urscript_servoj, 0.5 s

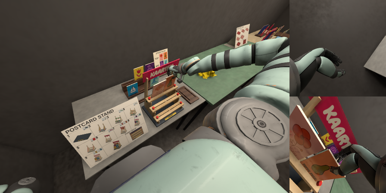R joints 96 104 -125 117 33 -29 75, 432 -463 316, 22 -22 -95, 97 15 19, 24, tips 11 21 104, 17 58 106, 3 58 105. L joints 36 14 60 125 111 -155 32, 403 423 441, 49 -14 -86, -83 23 -50, 20, tips 12 -23 105, 20 -56 106, 5 -56 106. Torso joints 411. Base. Head -30 50. Camera 63 -39 739, 55 -32 -77, -50 -87 0
servoj([1.6808, 1.8220, -2.1864, 2.0501, 0.5783, -0.5102, 1.3130]) # right
rq_move(179) # right
set_thumb([0.011, 0.021, 0.104]) # right
set_index([0.017, 0.058, 0.106]) # right
set_middle([0.003, 0.058, 0.105]) # right
servoj([0.6214, 0.2467, 1.0545, 2.1741, 1.9428, -2.7107, 0.5650]) # left
rq_move(192) # left
set_thumb([0.012, -0.023, 0.105]) # left
set_index([0.020, -0.056, 0.106]) # left
set_middle([0.005, -0.056, 0.106]) # left
set_torso([0.411])
set_base([0.000, 0.000, 0.0000])
set_head([-0.5219, 0.8713])

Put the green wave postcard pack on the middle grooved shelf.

servoj([1.8721, 1.9975, -2.0845, 2.0716, 1.3565, -0.6513, 0.6735]) # right
set_thumb([0.011, 0.022, 0.104]) # right
set_middle([0.004, 0.058, 0.105]) # right
set_base([0.000, 0.000, -0.0001])
